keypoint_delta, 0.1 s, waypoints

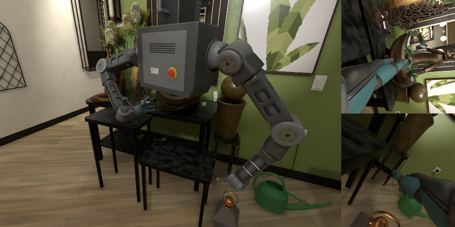R 386 764 742, 10 98 18, 44 -20 87, 0, tips 64 96 79, 23 81 105, 5 84 111, -13 79 106. L -91 324 992, 94 -29 16, 4 -39 -92, 48, tips 69 -88 87, 34 -144 96, 6 -157 97, -23 -147 94. Base. Camera 1168, 1 37 93, 100 -2 0

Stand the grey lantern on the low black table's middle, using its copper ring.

R494553490499499499499499499t500500500i500500501m500500500r500500501 L500500500500499496500502504t499500500i500499498m500500500r500499499 B500499500
